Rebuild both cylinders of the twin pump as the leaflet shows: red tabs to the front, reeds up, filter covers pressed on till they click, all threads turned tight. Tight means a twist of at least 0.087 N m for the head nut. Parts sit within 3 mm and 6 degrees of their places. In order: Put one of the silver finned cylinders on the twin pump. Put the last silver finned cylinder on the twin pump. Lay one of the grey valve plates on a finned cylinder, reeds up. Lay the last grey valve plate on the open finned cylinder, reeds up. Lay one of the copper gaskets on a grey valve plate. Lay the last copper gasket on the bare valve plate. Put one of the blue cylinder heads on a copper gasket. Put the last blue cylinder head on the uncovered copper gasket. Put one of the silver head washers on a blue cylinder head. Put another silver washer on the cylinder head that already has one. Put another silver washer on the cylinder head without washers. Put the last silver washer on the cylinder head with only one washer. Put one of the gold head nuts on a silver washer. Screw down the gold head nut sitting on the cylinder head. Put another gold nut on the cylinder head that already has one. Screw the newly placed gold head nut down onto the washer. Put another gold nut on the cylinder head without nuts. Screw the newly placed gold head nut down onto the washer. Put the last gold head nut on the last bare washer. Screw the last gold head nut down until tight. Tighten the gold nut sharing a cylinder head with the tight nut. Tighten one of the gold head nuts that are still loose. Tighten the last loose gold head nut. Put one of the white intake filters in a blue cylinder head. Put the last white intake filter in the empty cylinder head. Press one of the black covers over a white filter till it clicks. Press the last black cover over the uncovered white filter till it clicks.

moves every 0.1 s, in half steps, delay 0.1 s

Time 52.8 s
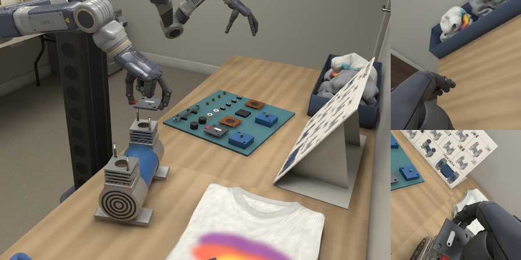C529 R474609469501600501599500483062t515509625i524585625m506585625r490542556l478542551e375573494 L555616674500600500401500515096t515512623i521394624m504394625r487393622l472396602e479619699

R490508491
R496500499500500500500
hold
hold
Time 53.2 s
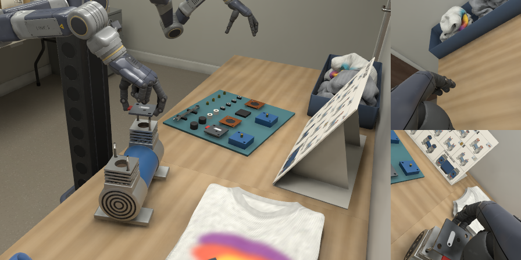C529 R472610467500600500599500484062t514509624i524585625m506585625r490543556l478542551e375574495 L555616674500600500401500515096t515512623i521394624m504394625r487393622l472396602e479619699

hold
hold
R501498504
hold
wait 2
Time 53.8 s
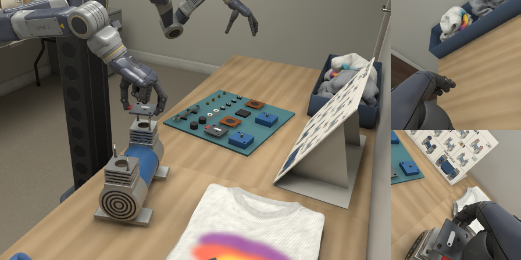C529 R473610468500600500599500484062t514509624i524585625m506585625r490543556l478542551e375574495 L555616674500600500401500515096t515512623i521394624m504394625r487393622l472396602e479619699

R498506501
R498512501
R498512501499500498500
R498510501
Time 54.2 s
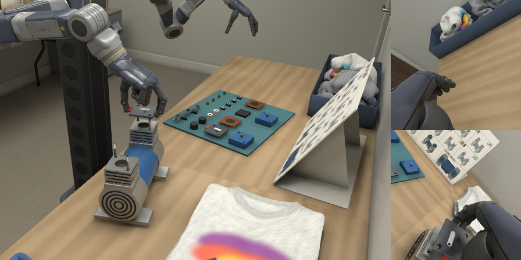C529 R473612468501600500599499484062t514509624i524585625m506585625r490543556l478542551e375576495 L555616674500600500401500515096t515512623i521394624m504394625r487393622l472396602e479619699

hold
hold
hold
R500514500
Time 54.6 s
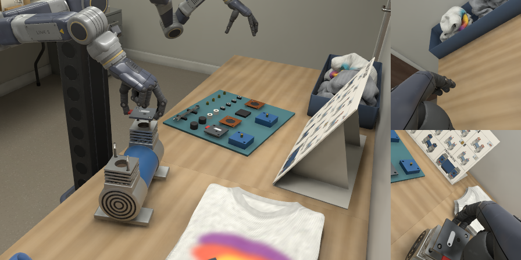C529 R473613468501600500599499484062t514509624i524585625m506585625r490543556l478542551e374576496 L555616674500600500401500515096t515512623i521394624m504394625r487393622l472396602e479619699

R499530502t502525497e499508502
R498536501
R498530501
R498518501
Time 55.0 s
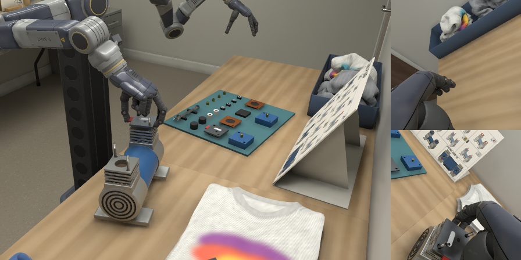C529 R473620468501600500599499484062t515508624i524585625m506585625r490543556l478542551e374579496 L555616674500600500401500515096t515512623i521394624m504394625r487393622l472396602e479619699

R498504501500500500500
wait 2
Rt501520498i500491499m500490498
Rt500507500i500497500m500497500
R498500499t500499500i500501500m500501500
Rt500498500i500502500m500502500
Rt500497500i500503500m500503500
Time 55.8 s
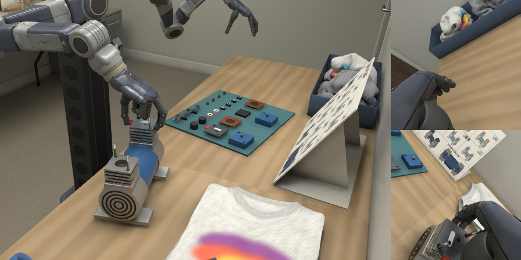C529 R473621468501600500599499484067t515505624i524587625m506587625r490543556l478542551e374580496 L555616674500600500401500515096t515512623i521394624m504394625r487393622l472396602e479619699

Rt500496500i500504500m500504500
Rt500491500i500509500m500508500r500498503l501498502
Rt500493500i500507500r500498506l500499503
Rt500496500r500499504l501498506
Rr500500503l500499504
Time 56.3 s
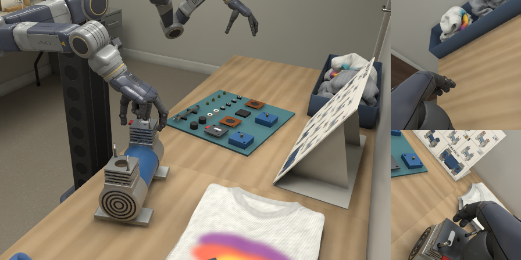C529 R473621468501600500599499484083t515498624i524595625m506595625r490541561l478540554e374580496 L555616674500600500401500515096t515512623i521394624m504394625r487393622l472396602e479619699

Rr500500502
Rl500500502
R498494501r500500502
R499470502r500500502
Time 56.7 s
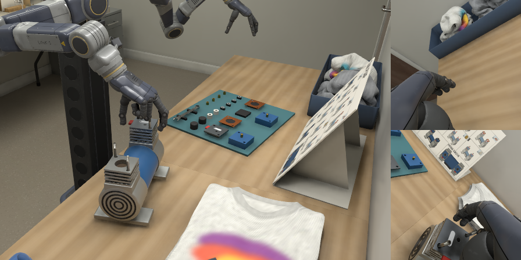C529 R473621468501600500599499484083t515498624i524595625m506595625r490541563l478540558e374580496 L555616674500600500401500515096t515512623i521394624m504394625r487393622l472396602e479619699

R504444507r500500502l500500502
R523436529500506500500r500500502e515454481
R546444554499512502500e524446473
R562470570499514502500r500499501l501500500e538456467
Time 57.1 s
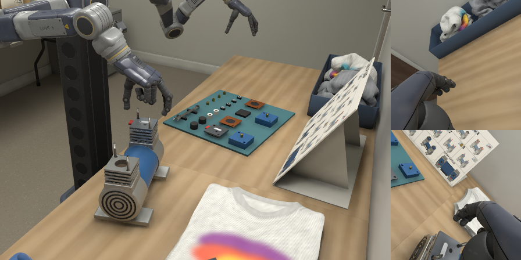C529 R478608474500600500598500480083t515498624i524595625m506595625r490541565l478539560e377571492 L555616674500600500401500515096t515512623i521394624m504394625r487393622l472396602e479619699

R568500578500516500500e551466466
R567524576500518500500e562476463 Le499498498
R563538573500518500500e573490459
R561548572501518498500e585506463 Le501502502
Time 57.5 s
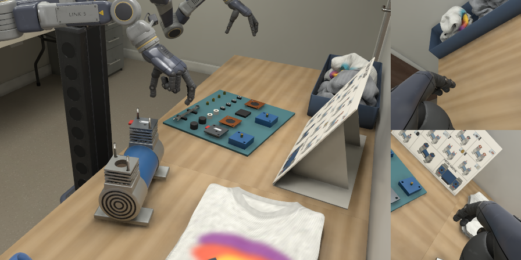C529 R493612490499600500595500468083t515498624i524595625m506595625r490540566l479539559e391565484 L555616674500600500401500515096t515512623i521394624m504394625r487393622l472396602e479619699

R560552570501518498500e594518465 Le499500502
R560554570501516498500e603526472
R559554567501516498500
R559554567500518500500
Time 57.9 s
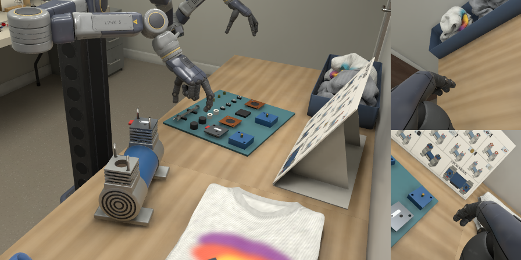C529 R507624505500600500590500456083t515498624i524595625m506595625r490540566l479539559e413571478 L555616674500600500401500515096t515512623i521394624m504394625r487393622l472396602e479619699

R559556567500518500500
R559556567501516498500e616544514
R554554562501514498500e609540527
R540546546498512499500e579532523
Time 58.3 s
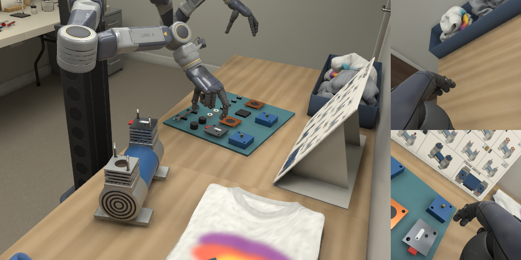C529 R521638521500600500583500445083t515498624i524595625m506595625r490540566l479539559e438581481 L555616674500600500401500515096t515512623i521394624m504394625r487393622l472396602e479619699

R523538529500508500500
R509522513
hold
R498498499
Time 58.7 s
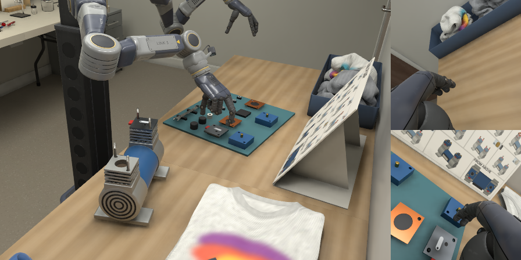C529 R523643523500600500582500443083t515498624i524595625m506595625r490540566l479539559e445585483 L555616674500600500401500515096t515512623i521394624m504394625r487393622l472396602e479619699

hold
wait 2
R499500498
hold
hold
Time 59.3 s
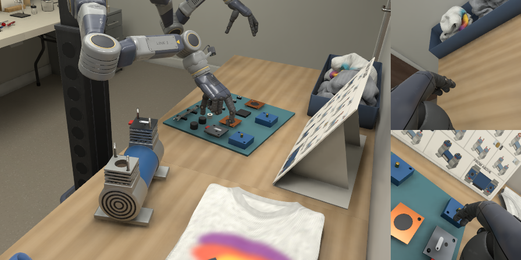C529 R523642523500600500582500443083t515498624i524595625m506595625r490540566l479539559e445584483 L555616674500600500401500515096t515512623i521394624m504394625r487393622l472396602e479619699

hold
R498514499
R498530499
R498538501
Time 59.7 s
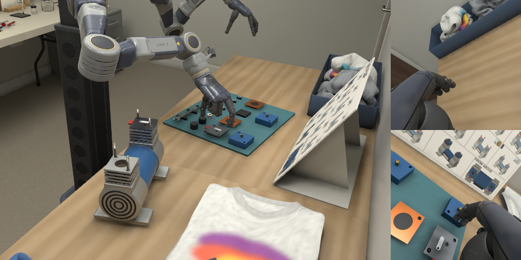C529 R523647523500600500582500443083t515498624i524595625m506595625r490540566l479539559e444586484 L555616674500600500401500515096t515512623i521394624m504394625r487393622l472396602e479619699

R498536501
R498532499e501512504
R496526499
R498514501
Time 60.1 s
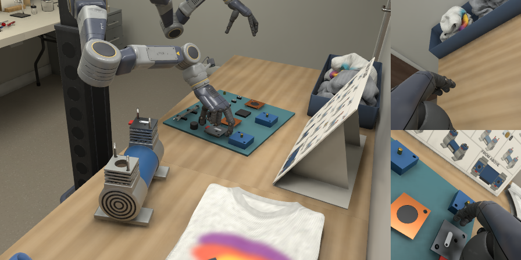C529 R523653523500600500582500443083t515498624i524595625m506595625r490540566l479539559e444590485 L555616674500600500401500515096t515512623i521394624m504394625r487393622l472396602e479619699

hold
R498498499498500499500
R498498499
hold
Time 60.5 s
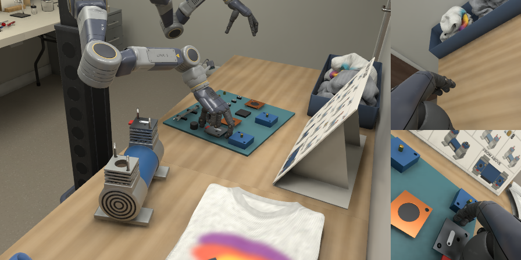C529 R523654523500600500582500443083t515498624i524595625m506595625r490540566l479539559e444590485 L555616674500600500401500515096t515512623i521394624m504394625r487393622l472396602e479619699

Rt500505500i500496500m500496500
Ri500495500m500495500
Rt500505500i500495500m500495500
Rt500505500i500495500m500495500
Rt500505500i500495500m500495500
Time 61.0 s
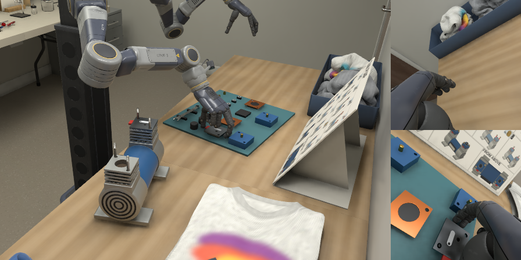C529 R523654523500600500582500443071t515504624i524589625m506589625r490540566l479539559e444590485 L555616674500600500401500515096t515512623i521394624m504394625r487393622l472396602e479619699

Rt500505500i500495500m500495500
Rt500505500i500495500m500495500
Rt500501500i500499500m500499500
Rt500510500i499496500m500496499r500500499l500500499
Rt501520499i499492500m500492499r500500497l500500497
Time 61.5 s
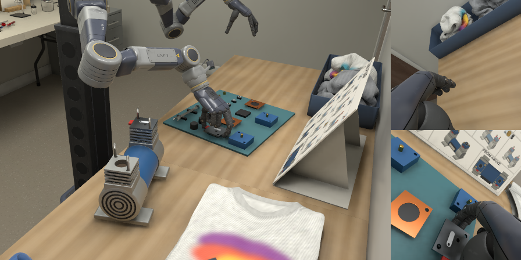C529 R523654523500600500582500443064t515506624i524586625m506586625r490540566l479539559e444590485 L555616674500600500401500515096t515512623i521394624m504394625r487393622l472396602e479619699

Rt502527497i499488499m500488498
Rt502525497r500500497
Rt501526497i499486499m500486498r500500497l501501498
Rl501501498
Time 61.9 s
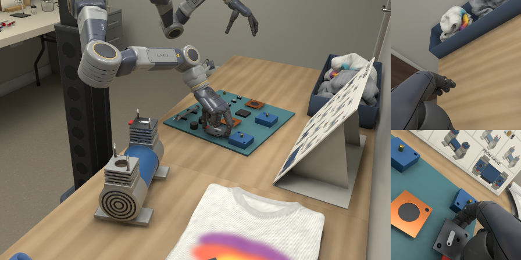C529 R523654523500600500582500443062t515509625i524585625m506585625r490540562l479540556e444590485 L555616674500600500401500515096t515512623i521394624m504394625r487393622l472396602e479619699

Rr500500497l500501498
R498496499
R495478497r500501497l500500498
R491454487500498500500
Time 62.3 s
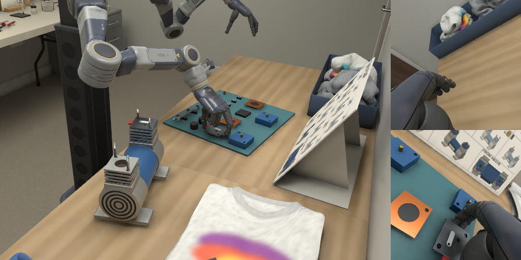C529 R523652523500600499582500443062t515508625i523585625m506585625r490540559l479541554e444589484 L555616674500600500401500515096t515512623i521394624m504394625r487393622l472396602e479619699

R478438465500494500500l500501498e461454475
R464430441500492500500r499501498l500501498e430444469
R457428428502490501500e410442472
R454430426502488501500e404442481
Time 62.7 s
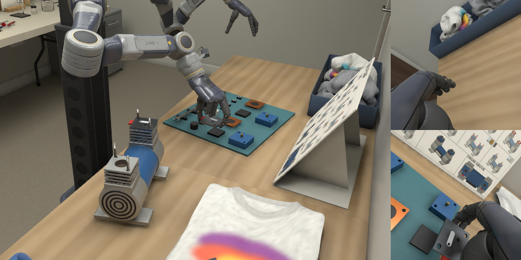C529 R517637512500600500585500447062t515508625i523585625m506585625r490541556l478542551e430578479 L555616674500600500401500515096t515512623i521394624m504394625r487393622l472396602e478619699

R454430426500488500500r500502499e405446491
R456430426500490500500e409448501
R456430424500490500500e409450507
R454432424500488500500e415454515 Le501500498
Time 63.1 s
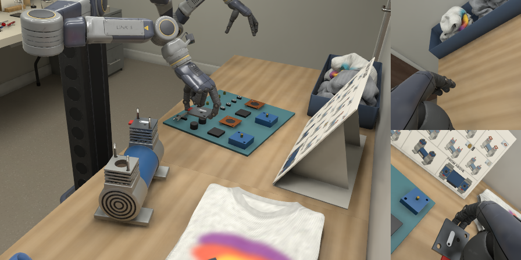C529 R506620493500600500590500456062t515508625i523585625m506585625r490543556l478542551e409567478 L555616674500600500401500515096t515512623i521394624m504394625r487393622l472396602e478619699

R453436421500488500500e420464520
R453440419500488500500e428474522
R450448416500488500500
R447458413500488500500
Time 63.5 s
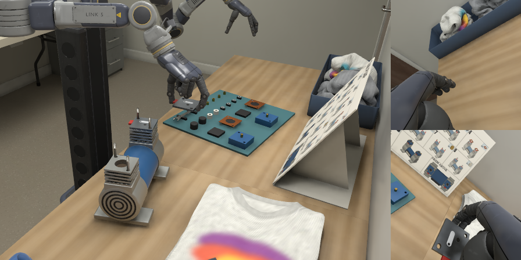C529 R497609477500600500593499463062t515508625i523585625m506585625r490543556l478542551e393561483 L555616674500600500401500515096t515512623i521394624m504394625r487393622l472396602e479619699

R446472409500488500500
R444482406500488500500e471520515
R442494406500488500500e481520509
R442502406499488502500e493524504
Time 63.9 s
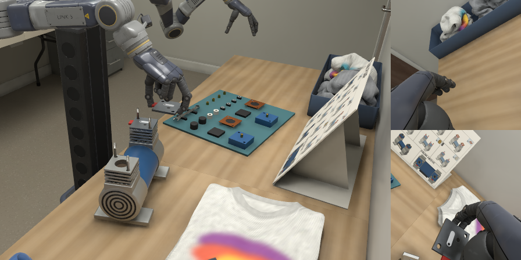C529 R485605456501600500596499471062t515508625i523585625m506585625r490543556l478542551e386566487 L555616674500600500401500515096t515512623i521394624m504394625r487393622l472396602e479619699

R442506406499488502500e502520499
R444510406500488500500e507518498
R444508406498488499500e517516492
R447508411498490501500e523510490
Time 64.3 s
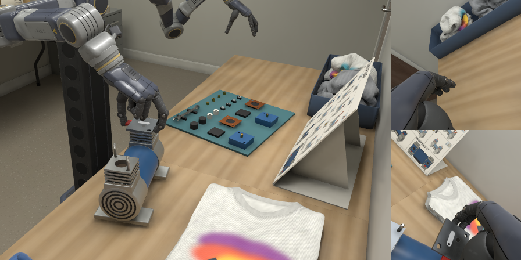C529 R472607435501600501598499480062t515508625i523585625m506585625r490543556l478542551e388570486 L555616674500600500401500515096t515512623i521394624m504394625r487393622l472396602e479619699

R458516431499492502500e526506488
R473516455500494500500
R485510479
hold
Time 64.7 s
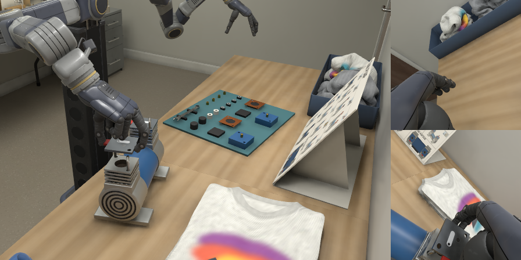C529 R466610424501600501599500484062t515508625i523585625m506585625r490543556l478542551e392571484 L555616674500600500401500515096t515512623i521394624m504394625r487393622l472396602e479619699

R498498501498500501500
hold
hold
R499504502
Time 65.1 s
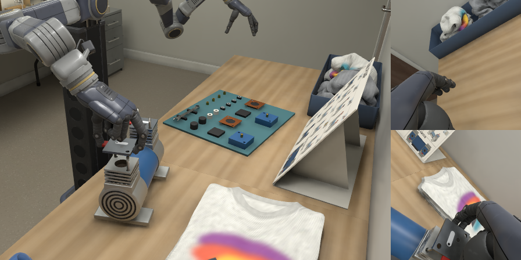C529 R466610424500600500599500484062t515508625i523585625m506585625r490543556l478542551e392571484 L555616674500600500401500515096t515512623i521394624m504394625r487393622l472396602e479619699

R498508501498500499500
R498510501
R497508503
R499504504
